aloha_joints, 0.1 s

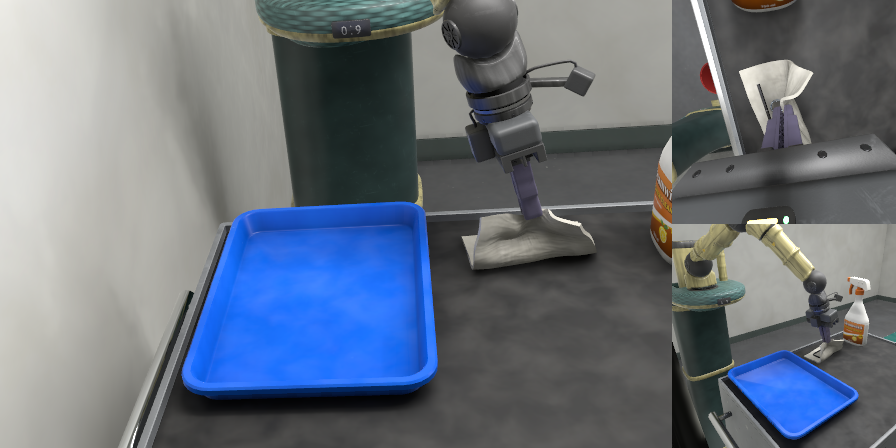R joints -6 59 24 84 -15 32 -66, 610 254 1028, 6 25 -97, 99 9 8, 3. Torso joints 871. Camera 1411 118 1482, -86 -10 -50, -6 99 -9
[-0.106, 1.038, 0.419, 1.463, -0.254, 0.560, -1.155, 0.03, 0.871]

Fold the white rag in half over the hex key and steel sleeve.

[-0.123, 0.988, 0.381, 1.637, -0.270, 0.382, -1.110, 0.04, 0.871]
